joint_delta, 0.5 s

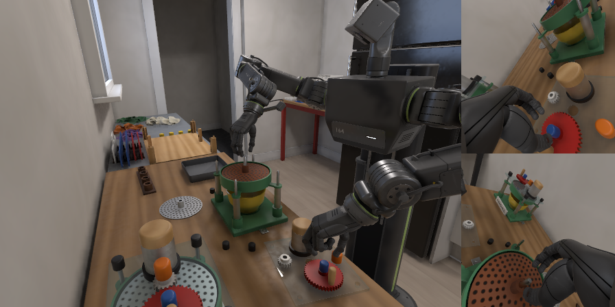R joints 122 45 -115 121 73 -61 69, 501 -116 218, 0 -1 -100, 98 22 0, 32, tips 13 17 104, 20 62 106, 5 61 105, -8 34 56, -18 33 50. L joints 101 60 -117 104 97 -35 -9, 528 218 89, 0 0 -100, -67 74 0, 30, tips 12 -18 104, 20 -61 105, 5 -61 105, -8 -34 55, -18 -33 50. Torso joints 694. Base. Camera 917 503 480, -48 -81 -34, -85 52 -5

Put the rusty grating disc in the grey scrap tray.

R489503494507481505511501t500500500i500500500m500500500r500500500l500500500 L500499500500499500503501t500501500i500500500m500500500r500500499l500500500 B500500500
